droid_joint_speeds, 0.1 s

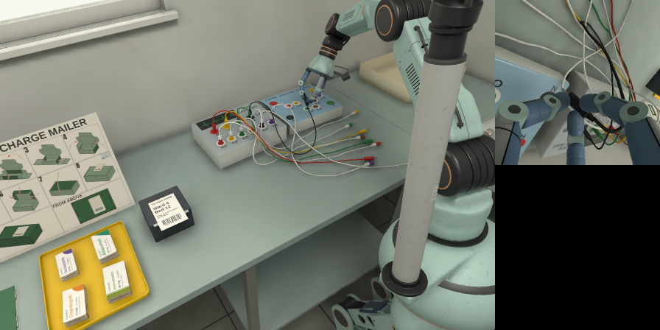R joints 17 40 71 33 81 -122, 545 -35 149, -11 55 -83, -4 83 56, 11, tips 0 -18 146, 11 5 145, -10 3 144. Torso joints 269. Base. Camera -297 667 785, 67 -35 -65, -51 -86 -6

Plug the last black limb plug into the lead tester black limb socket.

[-0.04, -0.84, 1.18, -0.82, -0.85, 0.32, 1.00, 0.000, 0.000, 0.000, 0.000, 0.000, 0.000, 0.000, 0.000, 0.000, 0.000, 0.000, 0.000, 0.00]
